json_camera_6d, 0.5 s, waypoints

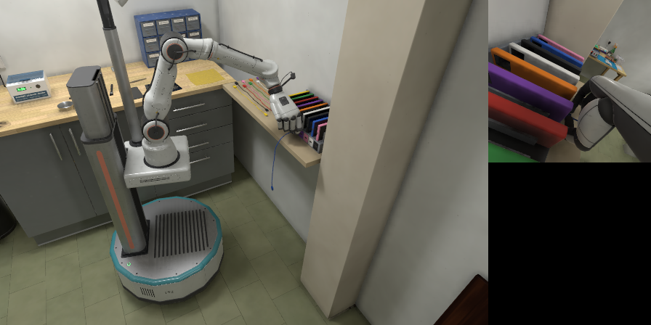R 221 -141 1485, 17 74 65, 40 55 -74, 1, tips 23 51 155, 25 82 158, 9 64 89, -15 61 79, -31 60 73. Base. Camera 1728, -1 -79 -61
{"arm": {"position": [0.221, -0.141, 1.485], "rotation": [0.902, -0.383, 0.199, 0.396, 0.548, -0.737], "gripper": 0.001, "thumb": [0.023, 0.051, 0.155], "index": [0.025, 0.082, 0.158], "middle": [0.009, 0.064, 0.089], "ring": [-0.015, 0.061, 0.079], "little": [-0.031, 0.060, 0.073]}, "base": [0.000, 0.000, 0.000]}

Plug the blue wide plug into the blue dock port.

{"arm": {"position": [0.226, -0.142, 1.486], "rotation": [0.905, -0.375, 0.199, 0.389, 0.546, -0.742], "gripper": 0.000, "thumb": [0.027, 0.069, 0.145], "index": [0.029, 0.065, 0.148], "middle": [0.009, 0.064, 0.089], "ring": [-0.015, 0.062, 0.079], "little": [-0.030, 0.059, 0.073]}, "base": [0.000, 0.000, 0.000]}
